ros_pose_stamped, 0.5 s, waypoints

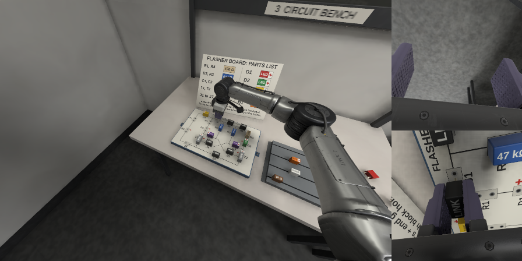R 637 -364 44, 0 0 -100, -62 79 0, 17. L 526 452 264, 0 0 -100, 64 -77 0, 94. Base. Head -25 52. Camera 228 -31 557, 56 -26 -79, -42 -91 0
right_pose: {position: {x: 0.6370, y: -0.3639, z: 0.0437}, orientation: {x: 0.328, y: -0.945, z: 0.000, w: 0.002}}
right_gripper: {position: 0.0172}
left_pose: {position: {x: 0.5258, y: 0.4525, z: 0.2641}, orientation: {x: -0.940, y: -0.341, z: -0.002, w: 0.001}}
left_gripper: {position: 0.0940}
base: {forward: 0.0000, left: 0.0000, turn_left: 0.000}
head: {pan: -0.435, tilt: 0.906}

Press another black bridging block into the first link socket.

right_pose: {position: {x: 0.6374, y: -0.3654, z: 0.0405}, orientation: {x: 0.328, y: -0.945, z: 0.001, w: 0.001}}
right_gripper: {position: 0.0002}
left_pose: {position: {x: 0.5257, y: 0.4522, z: 0.2642}, orientation: {x: -0.940, y: -0.341, z: -0.002, w: 0.000}}
base: {forward: 0.0001, left: 0.0000, turn_left: 0.000}
